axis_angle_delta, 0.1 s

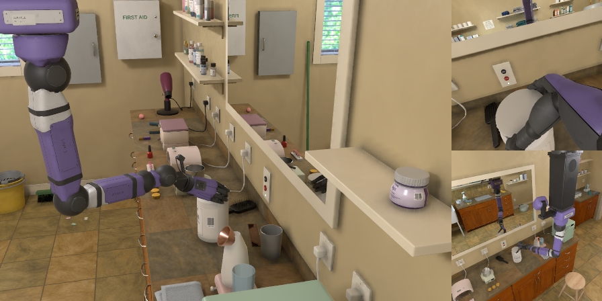R 251 -488 196, 68 -37 -64, -47 -88 1, 93, tips 15 -13 121, 22 104 119, 4 101 123, -13 103 120, -28 94 102. Base. Camera -1255 -186 925, 91 -21 -35, -23 -97 0

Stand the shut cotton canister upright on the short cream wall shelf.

position: 0.0 0.0 0.7; rotation: 0.80 -0.50 0.32 0.1; gripper: 8.5; thumb: 0.0 2.8 0.2; index: -0.1 -2.1 0.5; middle: 0.1 -0.9 0.0; ring: 0.0 -0.1 0.0; little: 0.0 0.0 0.0
base: 0.0 0.0 0.0
